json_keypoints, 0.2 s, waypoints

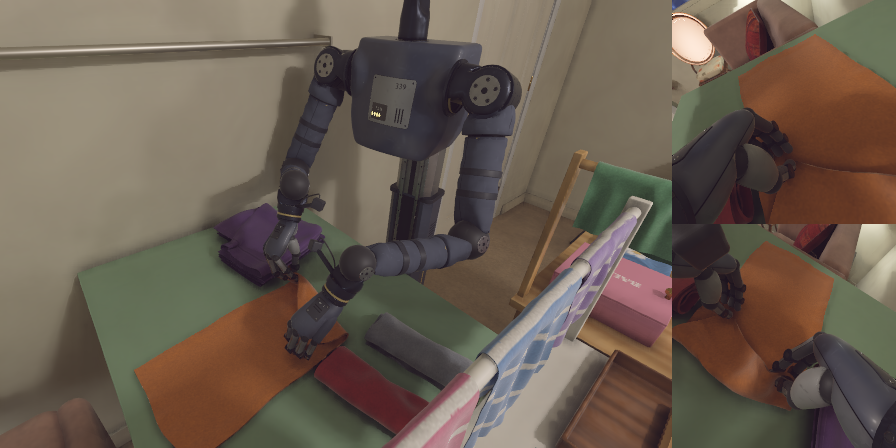R 452 -23 873, -19 26 -95, 97 -7 -21, 0, tips 16 48 121, 29 53 126, 4 54 125, -13 48 121, -28 50 109. L 552 106 827, -6 -24 -97, -100 8 4, 10, tips 16 -37 122, 21 -60 124, 4 -64 124, -12 -65 122, -28 -67 109. Base. Camera 909 486 1441, -66 -54 -53, -65 76 3
{"right": {"points": [474.2, -54.1, 986.4, 442.0, -22.1, 874.9, 461.5, -23.6, 870.7], "thumb": [16.4, 47.6, 121.0], "index": [29.2, 53.0, 125.6], "middle": [3.6, 54.5, 125.4], "ring": [-13.0, 48.0, 121.4], "little": [-27.8, 49.8, 109.3]}, "left": {"points": [559.9, 134.3, 943.3, 537.4, 106.8, 827.7, 567.4, 104.5, 826.4], "thumb": [16.1, -37.1, 122.0], "index": [21.0, -60.1, 123.8], "middle": [4.0, -64.5, 124.4], "ring": [-12.3, -64.8, 121.9], "little": [-27.5, -67.2, 109.2]}, "base": [0.0, 0.0, 0.000]}

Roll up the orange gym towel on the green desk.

{"right": {"points": [478.0, -53.8, 979.8, 441.2, -21.7, 869.8, 460.6, -23.1, 864.7], "thumb": [19.3, 71.1, 107.8], "index": [19.5, 36.3, 117.0], "middle": [4.6, 43.9, 120.3], "ring": [-12.9, 48.7, 121.3], "little": [-27.7, 49.7, 109.3]}, "left": {"points": [561.4, 135.0, 937.5, 539.1, 107.0, 822.1, 566.6, 104.9, 820.6], "thumb": [15.9, -37.0, 122.0], "index": [21.1, -60.1, 123.8], "middle": [3.9, -64.3, 124.3], "ring": [-12.4, -64.3, 121.9], "little": [-27.5, -67.1, 109.2]}}
